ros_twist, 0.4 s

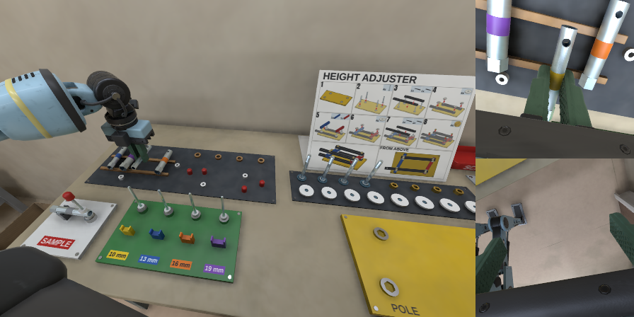R 323 -500 1098, 0 0 -100, 0 -100 0, 110. L 520 433 862, 1 0 -100, 19 -98 0, 12. Base. Head 18 43. Camera 217 26 1240, 70 23 -68, 31 -95 0

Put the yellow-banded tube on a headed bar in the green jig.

right_twist: {linear: {x: 0.000, y: 0.000, z: 0.000}, angular: {x: 0.00, y: 0.00, z: 0.00}}
right_gripper: {position: 0.110}
left_twist: {linear: {x: -0.179, y: -0.102, z: 0.133}, angular: {x: 0.00, y: 0.00, z: 0.00}}
left_gripper: {position: 0.000}
cmd_vel: {linear: {x: 0.000, y: 0.000}, angular: {z: 0.000}}
head: {pan: 0.00, tilt: 0.00}
